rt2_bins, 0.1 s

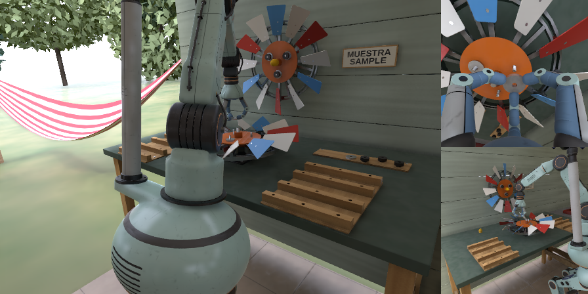R 403 246 147, 0 1 -100, 100 0 0, 31, tips 0 -24 132, 20 11 132, -20 11 132. Base. Camera -472 -474 390, 70 64 -31, 66 -75 -6

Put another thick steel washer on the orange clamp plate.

0 129 128 120 128 128 128 226 128 128 128 128 128 128 128 128 128 128 128 128
